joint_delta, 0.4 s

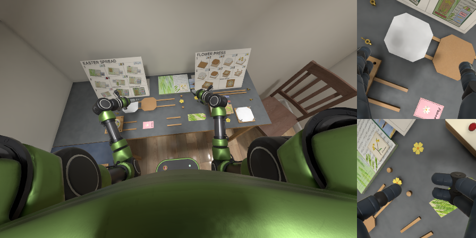R joints 4 -6 115 39 -59 116, 565 -186 141, 48 2 -88, -58 -74 -34, 40, tips 0 -29 130, 12 28 131, -12 28 131. L joints 21 0 111 45 -84 85, 558 309 132, 47 9 -88, 33 -94 8, 126, tips 0 75 145, 12 -74 147, -12 -74 147. Torso joints 668. Base. Camera 92 -5 851, 41 -4 -91, -9 -100 0

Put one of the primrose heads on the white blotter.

R401541367560569401501t500500500i500500500m500500500 L500500501500500500500
